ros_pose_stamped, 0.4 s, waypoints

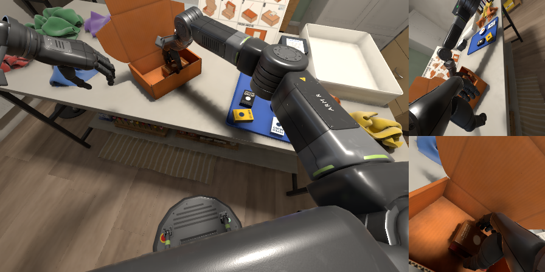R 731 -29 817, 0 0 -100, 87 49 0, 78, tips 15 0 125, 21 94 126, 4 93 126, -13 95 122, -27 92 108. L 537 196 932, 23 4 -97, -18 98 0, 42, tips 15 -18 124, 21 -75 125, 4 -75 125, -12 -75 121, -28 -77 109. Base. Camera 145 -15 1245, 45 -14 -88, -22 -97 4
right_pose: {position: {x: 0.7308, y: -0.0288, z: 0.8174}, orientation: {x: 0.504, y: 0.864, z: 0.000, w: 0.002}}
right_gripper: {position: 0.0782}
right_thumb: {thumb_x: 0.0154, thumb_y: 0.0003, thumb_z: 0.1248}
right_index: {index_x: 0.0212, index_y: 0.0936, index_z: 0.1257}
right_middle: {middle_x: 0.0036, middle_y: 0.0935, middle_z: 0.1258}
right_ring: {ring_x: -0.0126, ring_y: 0.0947, ring_z: 0.1217}
right_little: {little_x: -0.0270, little_y: 0.0915, little_z: 0.1084}
left_pose: {position: {x: 0.5371, y: 0.1961, z: 0.9319}, orientation: {x: -0.092, y: 0.989, z: 0.009, w: 0.119}}
left_gripper: {position: 0.0420}
left_thumb: {thumb_x: 0.0149, thumb_y: -0.0183, thumb_z: 0.1238}
left_index: {index_x: 0.0207, index_y: -0.0753, index_z: 0.1252}
left_middle: {middle_x: 0.0040, middle_y: -0.0753, middle_z: 0.1250}
left_ring: {ring_x: -0.0122, ring_y: -0.0752, ring_z: 0.1213}
left_little: {little_x: -0.0275, little_y: -0.0772, little_z: 0.1094}
base: {forward: 0.0000, left: 0.0000, turn_left: 0.000}

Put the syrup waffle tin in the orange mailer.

right_pose: {position: {x: 0.7309, y: -0.0288, z: 0.8201}, orientation: {x: 0.504, y: 0.864, z: 0.000, w: 0.003}}
right_gripper: {position: 0.0880}
right_thumb: {thumb_x: 0.0154, thumb_y: -0.0048, thumb_z: 0.1247}
right_index: {index_x: 0.0212, index_y: 0.0988, index_z: 0.1255}
right_middle: {middle_x: 0.0036, middle_y: 0.0984, middle_z: 0.1256}
right_ring: {ring_x: -0.0126, ring_y: 0.0986, ring_z: 0.1216}
right_little: {little_x: -0.0277, little_y: 0.0992, little_z: 0.1055}
left_pose: {position: {x: 0.5370, y: 0.1962, z: 0.9319}, orientation: {x: -0.092, y: 0.989, z: 0.009, w: 0.119}}
left_thumb: {thumb_x: 0.0150, thumb_y: -0.0181, thumb_z: 0.1238}
left_index: {index_x: 0.0206, index_y: -0.0754, index_z: 0.1252}
left_middle: {middle_x: 0.0040, middle_y: -0.0747, middle_z: 0.1250}
left_ring: {ring_x: -0.0122, ring_y: -0.0753, ring_z: 0.1213}
left_little: {little_x: -0.0276, little_y: -0.0773, little_z: 0.1094}
base: {forward: 0.0002, left: -0.0002, turn_left: 0.000}
